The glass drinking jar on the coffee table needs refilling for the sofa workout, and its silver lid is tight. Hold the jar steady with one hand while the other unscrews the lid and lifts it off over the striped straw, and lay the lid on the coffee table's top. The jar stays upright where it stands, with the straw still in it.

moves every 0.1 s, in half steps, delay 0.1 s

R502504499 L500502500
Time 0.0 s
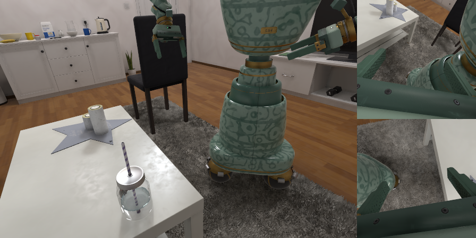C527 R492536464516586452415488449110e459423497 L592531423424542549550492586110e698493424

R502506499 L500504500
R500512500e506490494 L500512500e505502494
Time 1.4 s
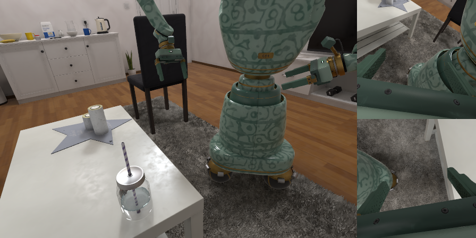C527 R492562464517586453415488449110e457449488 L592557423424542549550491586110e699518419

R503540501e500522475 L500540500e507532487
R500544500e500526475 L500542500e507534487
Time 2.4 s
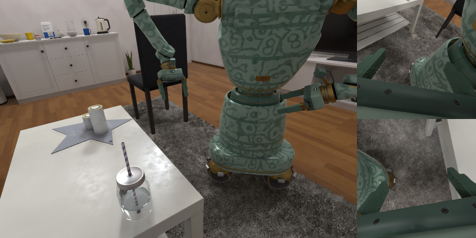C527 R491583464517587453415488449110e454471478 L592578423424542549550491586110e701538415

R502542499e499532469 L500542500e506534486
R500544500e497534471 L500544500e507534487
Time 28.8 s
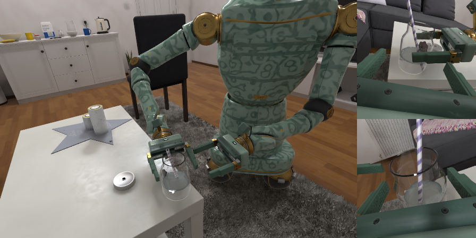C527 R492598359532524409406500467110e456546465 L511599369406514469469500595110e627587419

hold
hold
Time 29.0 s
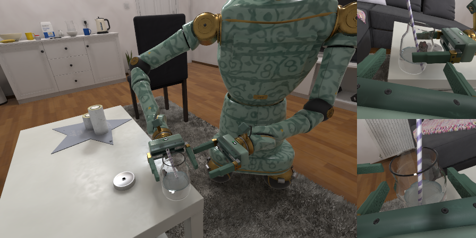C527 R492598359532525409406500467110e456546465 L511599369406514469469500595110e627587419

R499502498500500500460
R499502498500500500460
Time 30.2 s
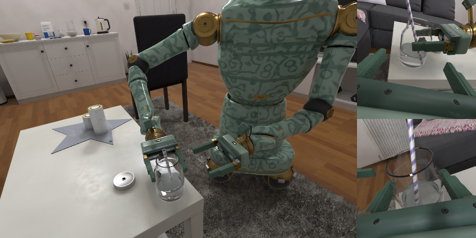C527 R484597355533524409406500466086e455542461 L511599369406514469469500595110e627587419

R455500477
R455500477
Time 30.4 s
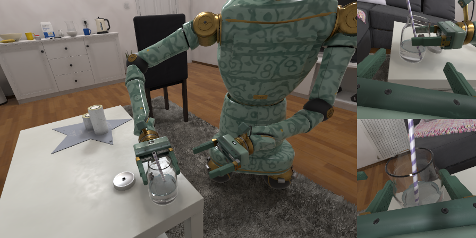C527 R479597352533524409406500466086e455542459 L511599369406514469469500595110e627587419

R455500478
R457500478501502502500
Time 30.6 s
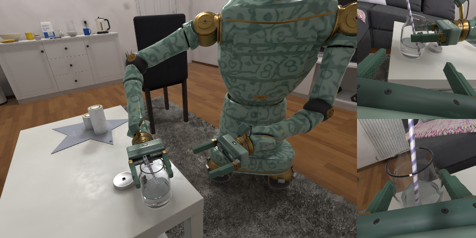C527 R475597350533524409406500466086e455541456 L511599369406514469469500595110e627587419

R460500479
R465502484
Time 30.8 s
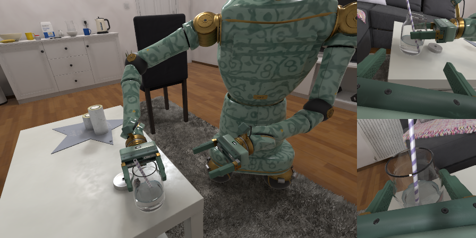C527 R470597347532525409406500466086e455541454 L511599369406514469469500595110e627587419

R472502486
R480504490
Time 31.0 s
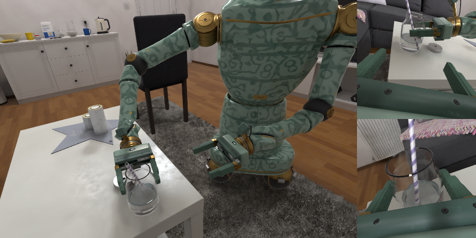C527 R467597346532525409406500466086e455541453 L511599369406514469469500595110e627587419

R487508493
R493508498
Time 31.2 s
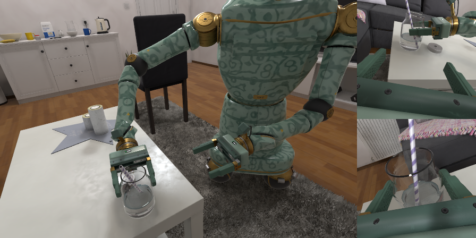C527 R465598344532525409406500466086e456542450 L511599369406514469469500595110e627587419

hold
hold
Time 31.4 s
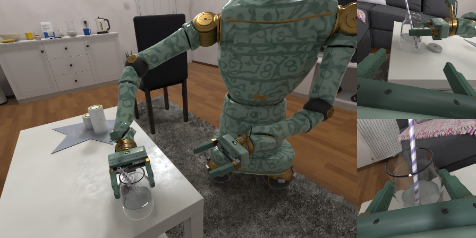C527 R464598344533524409406500466086e456542450 L511599369406514469469500595110e627587419

hold
hold
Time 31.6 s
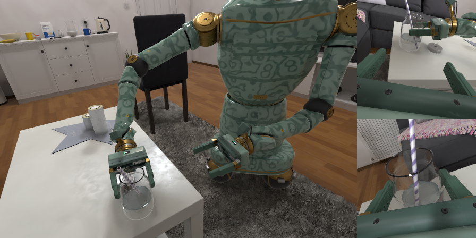C527 R464598344533524409406500466086e456542450 L511599369406514469469500595110e627587419

R498506501501500502524
hold
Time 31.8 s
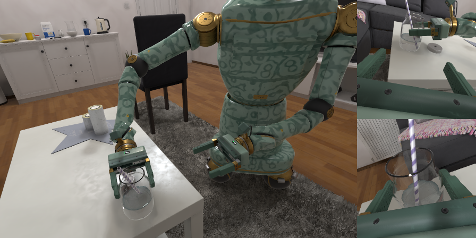C527 R464598344533524409406500466086e456542450 L511599369406514469469500595110e627587419

hold
hold
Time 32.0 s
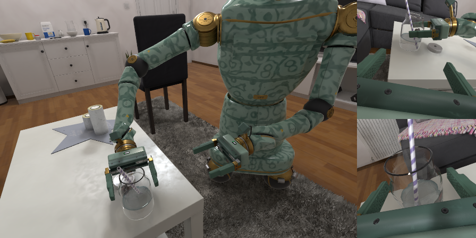C527 R464599344533525409406500466110e456542450 L511599369406514469469500595110e627587419

R498500507
R492500521
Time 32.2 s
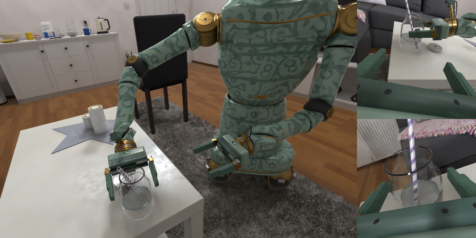C527 R464599344533525409406500466110e456542450 L511599369406514469469500595110e627587419

R485496540
R480490557
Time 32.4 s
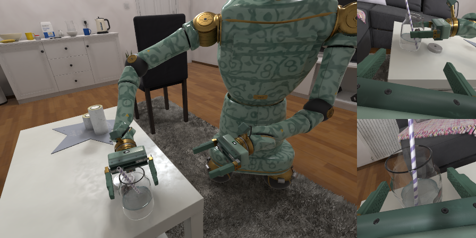C527 R463598346532525409406500466110e456541452 L511599369406514469469500595110e627587419

R477484566
R476480570
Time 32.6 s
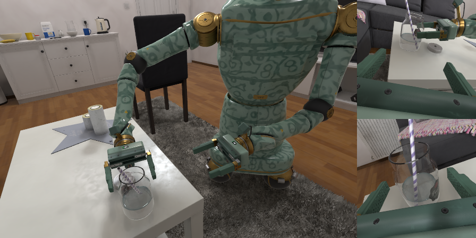C527 R460597354532525409406500467110e453537459 L511599369406514469469500595110e627587419

R478478564
R484478549
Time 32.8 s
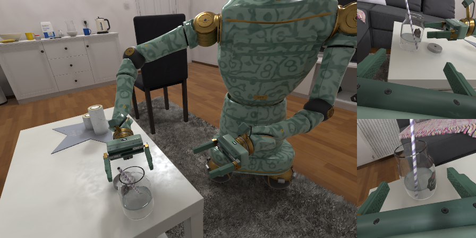C527 R458594362532525409406499467110e452533465 L511599369406514469469500595110e627587419

R489484533
R494492514
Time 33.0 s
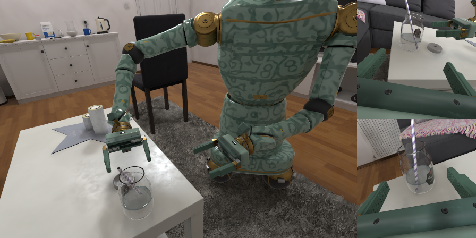C527 R456592366532525409406499467110e451531467 L511599369406514469469500595110e627587419

hold
hold
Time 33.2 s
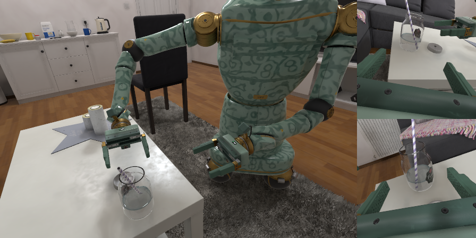C527 R456591368532525409406499466110e451530468 L511599369406514469469500595110e627587419

hold
hold
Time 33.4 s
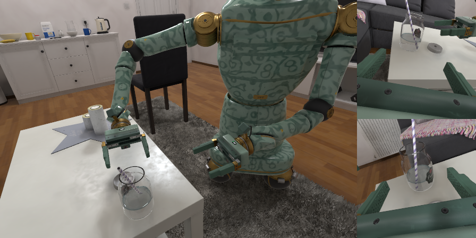C527 R456591367532525409406499466110e451530468 L511599369406514469469500595110e627587419

hold
R503502501
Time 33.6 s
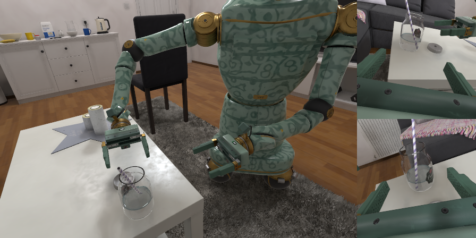C527 R456591367533525409406499466110e451530468 L511599369406514469469500595110e627587419

hold
hold
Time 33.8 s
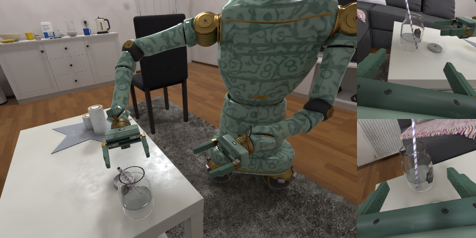C527 R456591367533525409406499466110e451530468 L511599369406514469469500595110e627587419

hold
hold
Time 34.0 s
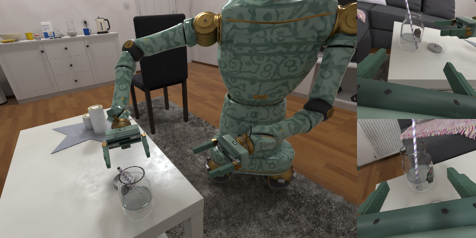C527 R456591368533525409406499466110e451530468 L511599369406514469469500595110e627587419

hold
hold
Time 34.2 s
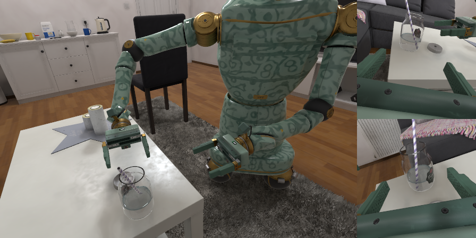C527 R456591368533525409406499466110e451530468 L511599369406514469469500595110e627587419

hold
hold
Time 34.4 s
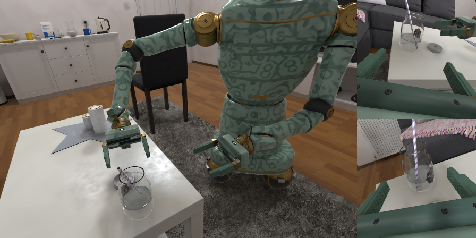C527 R456591368533525409406499466110e451530468 L511599369406514469469500595110e627587419

hold
hold
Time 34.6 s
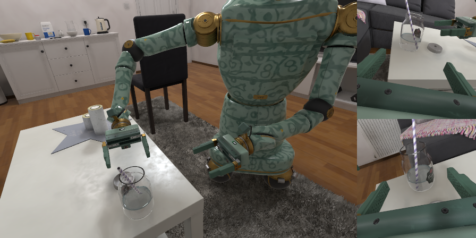C527 R456591368533525409406499466110e451530468 L511599369406514469469500595110e627587419

hold
hold
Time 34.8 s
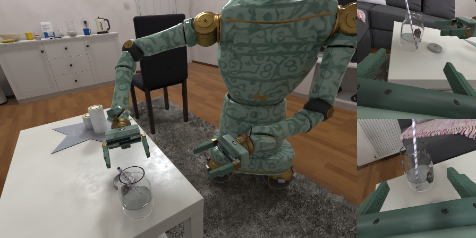C527 R456591368533525409406499466110e451530468 L511599369406514469469500595110e627587419

hold
hold
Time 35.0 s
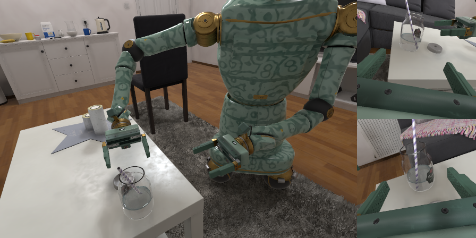C527 R456591368533525409406499466110e451530468 L511599369406514469469500595110e627587419

hold
hold
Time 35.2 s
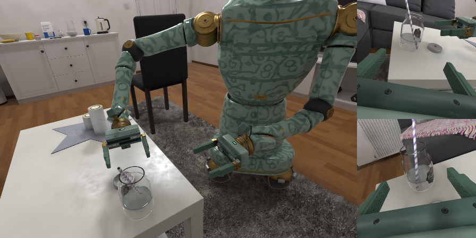C527 R456591368533525409406499466110e451530468 L511599369406514469469500595110e627587419

done
